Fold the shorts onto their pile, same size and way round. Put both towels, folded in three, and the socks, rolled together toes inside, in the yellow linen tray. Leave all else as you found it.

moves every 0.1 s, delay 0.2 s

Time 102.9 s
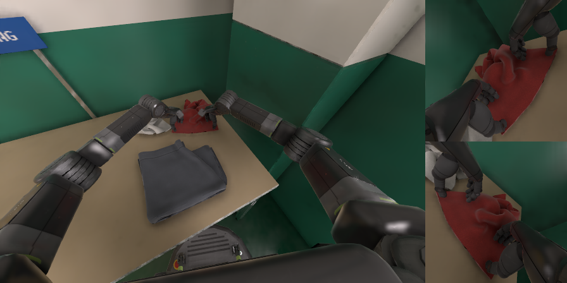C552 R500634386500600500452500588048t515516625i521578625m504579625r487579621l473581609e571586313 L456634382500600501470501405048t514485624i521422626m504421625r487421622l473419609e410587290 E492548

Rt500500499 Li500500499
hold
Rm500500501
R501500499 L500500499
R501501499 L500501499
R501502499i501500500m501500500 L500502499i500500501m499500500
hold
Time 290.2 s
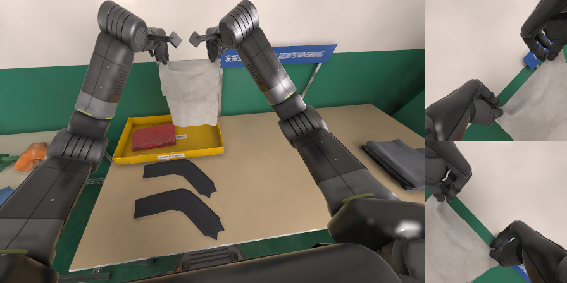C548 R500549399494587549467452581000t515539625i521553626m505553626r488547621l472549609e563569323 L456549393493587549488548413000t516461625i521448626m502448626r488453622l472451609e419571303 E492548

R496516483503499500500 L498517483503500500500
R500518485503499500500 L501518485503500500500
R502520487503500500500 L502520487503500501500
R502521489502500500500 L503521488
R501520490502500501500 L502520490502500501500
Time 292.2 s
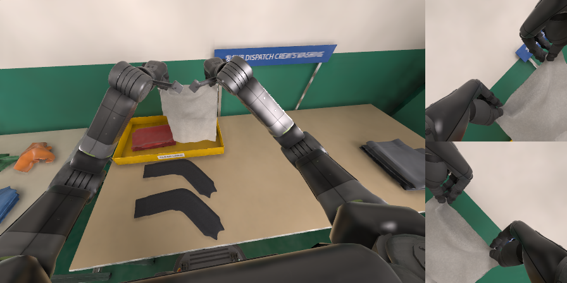C548 R498567388492582557466444576000t515539625i521553626m505553626r488547621l472549609e570587316 L455567382492582556489556418000t516461625i521448626m502448626r488453622l472451609e412591292 E492548

R500498498 L500498498
Re500500503 Le499501503
Re500502504 Le499503504
R501499499e498504505 Le501505506
Re497505505 L501496499501500500500e502504507
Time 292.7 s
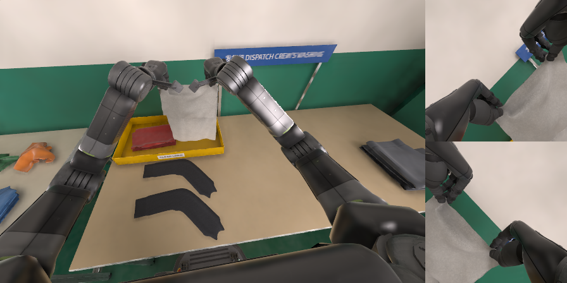C548 R498566387492582557466444576000t515539625i521553626m505553626r488547621l472549609e570586317 L455566381492582557489556418000t516461625i521448626m502448626r488453622l472451609e411590293 E492548

Re496506506 Le502506508
R500498498e496507507 Le502506509
R500497498e495507508 Le502507510
Re495507509 Le502507510
Re495508509 Le503508511
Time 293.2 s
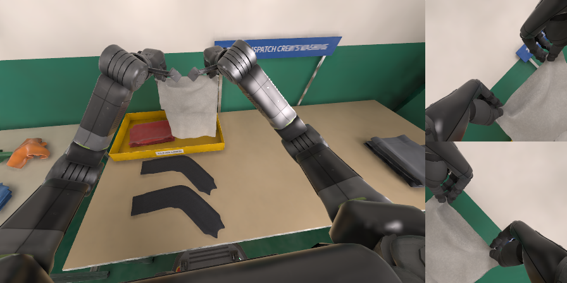C549 R499559386492582557466444576000t515539625i521553626m505553626r488547621l472549609e569582318 L456559380492582557489556418000t516461625i521448626m502448626r488453622l472451609e412585295 E492548

Re494508509 Le503508512
Re494509510 Le503508512
Re493508510 Le503507512
Re494508510 Le503507512
Re494508510 Le503507512
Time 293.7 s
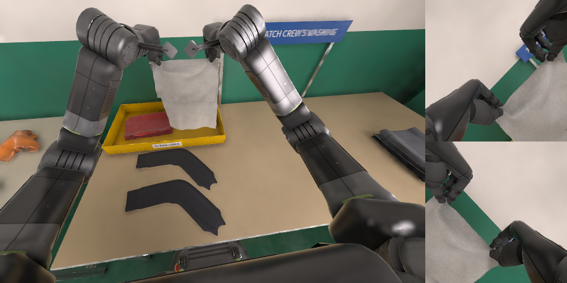C551 R499547383492582557466444576000t515539625i521553626m505553626r488547621l472549609e566574319 L456547377492582557489556418000t516461625i521448626m502448626r488453622l472451609e414578297 E492548

Re494508510 L500498498e503507512
Re493508510 Le504507512
Re493507510 Le504507512
Re494507510 L500499499e503507512
R500499499e494506509 Le503506511
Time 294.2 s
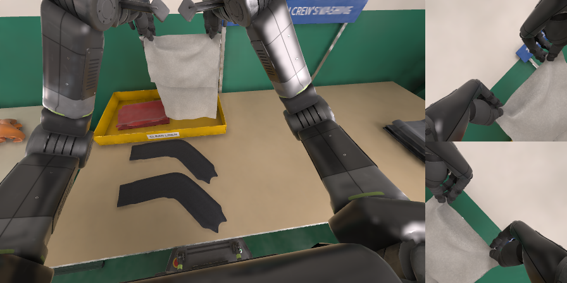C553 R500534378492582557466444576000t515539625i521553626m505553626r488547621l472549609e564565319 L457534371492582557489556418000t516461625i521448626m502448626r488453622l472451609e416569298 E492548

Re495506507 Le503505509
Re496505506 L500499499e502504507
R501499498e497504505 Le501504506
Re497504504
R500500499 L501500499
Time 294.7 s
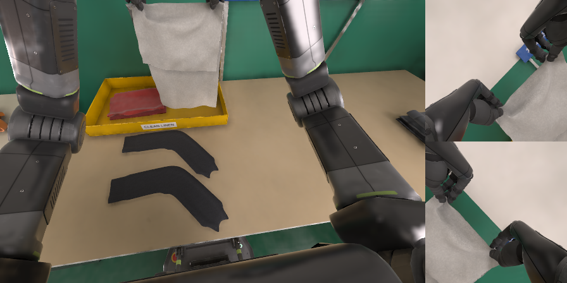C555 R501523372492582557466444576000t515539625i521553626m505553626r488547621l472549609e562557317 L458523366492582557489556418000t516461625i521448626m502448626r488453622l472451609e418560297 E492548

hold
hold
hold
hold
hold
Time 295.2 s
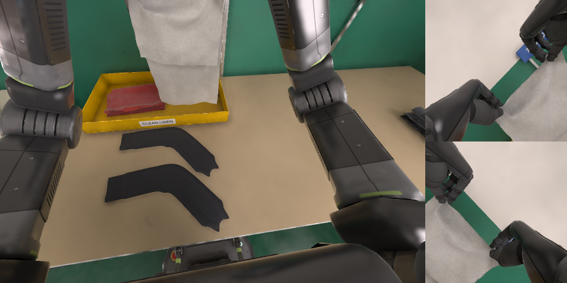C556 R501520370492582557466444576000t515539625i521553626m505553626r488547621l472549609e562555317 L458520364492582557489556418000t516461625i521448626m502448626r488453622l472451609e419558297 E492548

hold
hold
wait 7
Le491494498
Le479484494
Le472477490
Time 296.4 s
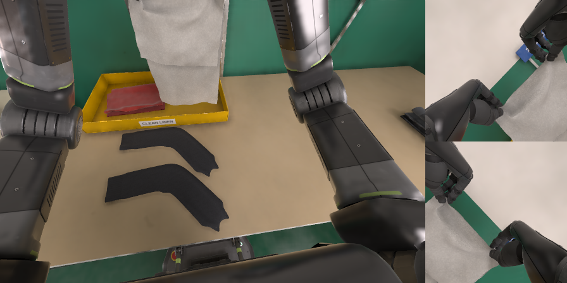C556 R501521370492582557467444576000t515539625i521553626m505553626r488547621l472549609e562555317 L458521364492582557489556418000t516461625i521448626m502448626r488453622l472451609e419558297 E492548

Le472474487
Le475473486
Le477472485
Le480472485
Le483472485
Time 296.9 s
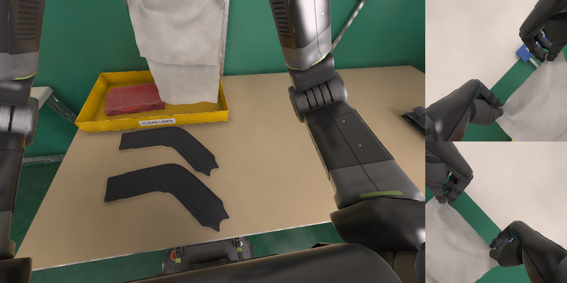C556 R501520370492582557466444576000t515539625i521553626m505553626r488547621l472549609e562555317 L458520364492582557489556418000t516461625i521448626m502448626r488453622l472451609e407547292 E492548

Le489480489
R501498499
hold
L500499499
hold
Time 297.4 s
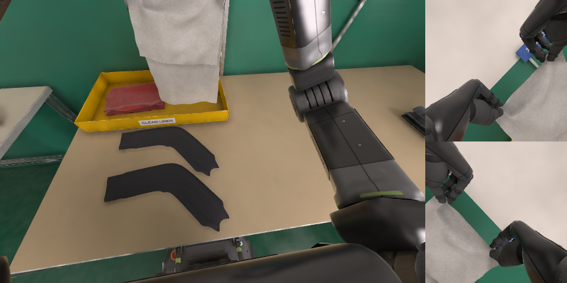C556 R501520370492582557466444576000t515539625i521553626m505553626r488547621l472549609e562555317 L458520364492582557489556418000t516461625i521448626m502448626r488453622l472451609e399535285 E492548

hold
hold
Re507495499
Re519486498
Re526478497
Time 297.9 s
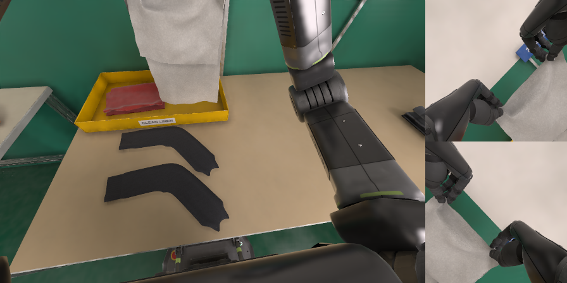C556 R501520370492582557466444576000t515539625i521553626m505553626r488547621l472549609e562555317 L458520364492582557489556418000t516461625i521448626m502448626r488453622l472451609e399536285 E492548

Re527476496
Re526474494
Re525471492
R500498498e522472491
Re518475491
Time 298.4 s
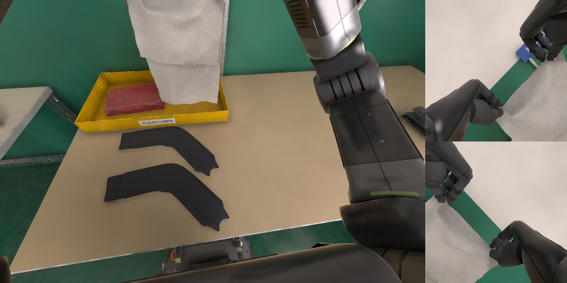C556 R501520370492582557467444576000t515539625i521553626m505553626r488547621l472549609e573545315 L458520364492582557489556418000t516461625i521448626m502448626r488453622l472451609e399536285 E492548

Re510484494
R501499499
hold
hold
hold
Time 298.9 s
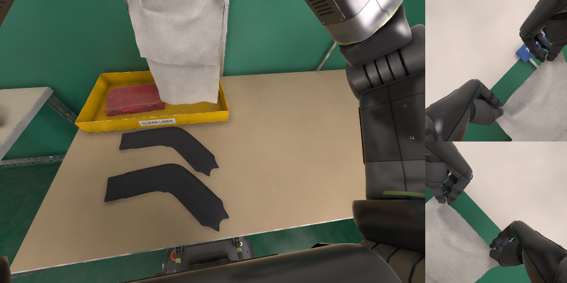C556 R501520370492582557467444576000t515539625i521553626m505553626r488547621l472549609e580534312 L458520364492582557489556418000t516461625i521448626m502448626r488453622l472451609e399536286 E492548

hold
hold
hold
R501503499 L502502498
R503508499 L503507498
